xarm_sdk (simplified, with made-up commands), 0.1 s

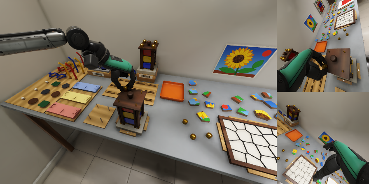R 408 -363 418, 1 0 -100, 100 -1 1, 96, tips 15 -12 123, 21 106 124, 4 106 125, -13 107 122, -28 104 102. L 483 122 178, 0 0 -100, -51 86 0, 13, tips 16 -33 123, 25 -61 125, 6 -60 125, -10 -43 56, -22 -41 51. Base. Head 9 33. Camera 162 14 460, 72 13 -68, 15 -99 -3
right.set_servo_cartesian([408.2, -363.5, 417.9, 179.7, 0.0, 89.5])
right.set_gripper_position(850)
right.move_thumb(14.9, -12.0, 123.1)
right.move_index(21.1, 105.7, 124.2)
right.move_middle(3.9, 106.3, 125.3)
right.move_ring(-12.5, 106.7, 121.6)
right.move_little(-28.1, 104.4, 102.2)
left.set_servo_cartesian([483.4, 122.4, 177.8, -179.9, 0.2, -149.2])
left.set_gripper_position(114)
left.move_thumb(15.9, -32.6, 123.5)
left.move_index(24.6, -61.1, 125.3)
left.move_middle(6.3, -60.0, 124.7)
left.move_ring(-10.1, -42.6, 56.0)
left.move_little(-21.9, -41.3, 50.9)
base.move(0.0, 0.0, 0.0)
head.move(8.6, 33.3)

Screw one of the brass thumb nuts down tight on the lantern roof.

right.set_servo_cartesian([408.2, -363.8, 417.9, 179.6, 0.0, 89.5])
left.set_servo_cartesian([483.8, 121.4, 178.4, -179.9, 0.2, -172.2])
left.set_gripper_position(0)
left.move_thumb(16.4, -52.6, 116.4)
left.move_index(21.6, -50.0, 121.3)
left.move_middle(5.3, -51.1, 120.7)
left.move_ring(-10.2, -42.8, 55.9)
left.move_little(-21.8, -42.3, 50.9)
base.move(0.1, 0.0, 0.0)
